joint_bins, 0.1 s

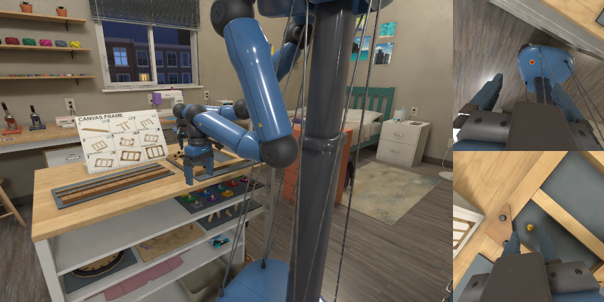R joints -22 30 63 -19 -88 77, 617 -79 85, 20 -28 -94, -82 -58 0, 36. L joints -4 -32 138 0 -106 4, 236 204 113, 0 0 -100, 0 -100 0, 94. Torso joints 747. Base. Camera -332 766 472, 59 -75 -31, -79 -62 -1

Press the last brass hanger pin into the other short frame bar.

128 128 128 128 128 128 98 128 128 128 128 128 128 254 128 128 128 128
